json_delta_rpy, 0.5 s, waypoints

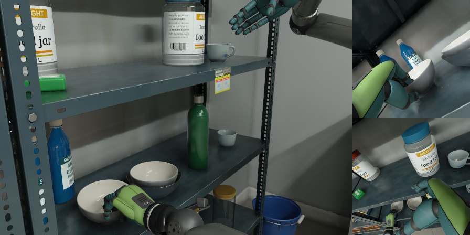R 403 46 499, 22 81 -54, 91 -37 -19, 96, tips 15 -12 123, 21 106 124, 4 106 125, -13 107 122, -28 104 102. L 594 353 48, 72 -10 -69, -68 10 -73, 5, tips 14 -30 124, 21 -49 125, 4 -51 124, -13 -58 121, -27 -48 108. Camera 121 846 474, 51 -81 -27, -85 -53 0

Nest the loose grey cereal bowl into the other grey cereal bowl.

{"right": {"position": {"x": -0.2, "y": -0.1, "z": 0.1}}, "left": {"position": {"x": 0.2, "y": -0.1, "z": 2.6}, "rotation": {"roll": -0.1, "pitch": -0.3, "yaw": 0.0}, "grip": 0.00, "thumb": {"thumb_x": 3.3, "thumb_y": -22.8, "thumb_z": -7.3}, "index": {"index_x": -1.3, "index_y": 11.1, "index_z": -4.4}, "middle": {"middle_x": 0.0, "middle_y": 1.9, "middle_z": -1.0}, "ring": {"ring_x": 0.2, "ring_y": 2.3, "ring_z": -1.0}, "little": {"little_x": 0.0, "little_y": -0.7, "little_z": 0.6}}}
